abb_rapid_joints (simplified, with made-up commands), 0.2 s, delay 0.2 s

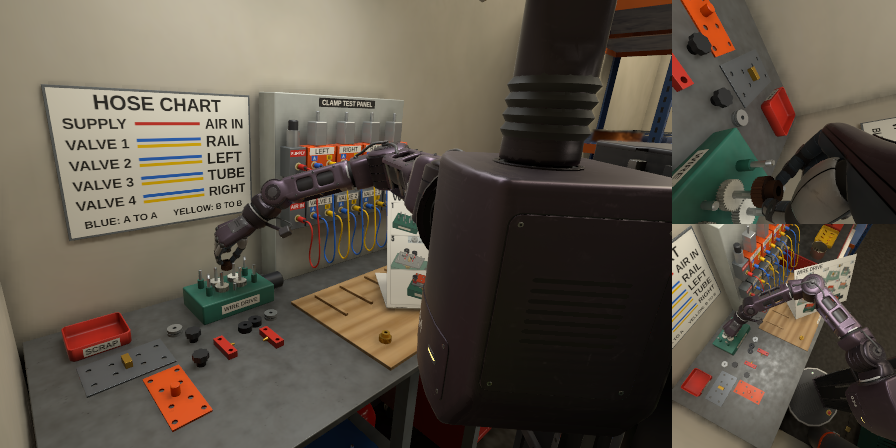R joints 98 84 -117 83 116 -29 -69, 492 -490 135, 31 -31 -90, 74 67 2, 6, tips 13 26 104, 13 53 105, 5 36 56, -8 34 51, -18 34 46. Torso joints 726. Base. Camera 203 325 497, 4 -95 -30, -100 -5 4
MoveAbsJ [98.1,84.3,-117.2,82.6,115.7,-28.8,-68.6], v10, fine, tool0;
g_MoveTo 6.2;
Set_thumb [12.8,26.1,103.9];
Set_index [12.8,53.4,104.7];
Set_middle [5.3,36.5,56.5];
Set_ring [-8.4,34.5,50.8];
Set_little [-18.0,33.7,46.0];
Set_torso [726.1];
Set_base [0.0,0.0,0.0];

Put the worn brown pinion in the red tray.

MoveAbsJ [98.6,72.5,-122.1,84.1,80.4,-15.2,-23.0], v300, fine, tool0;
g_MoveTo 0.0;
Set_thumb [12.8,31.6,102.9];
Set_index [13.8,47.9,103.7];
Set_middle [5.3,37.5,54.9];
Set_ring [-8.3,35.5,49.3];
Set_little [-18.0,33.8,45.0];
Set_base [0.1,0.1,0.0];
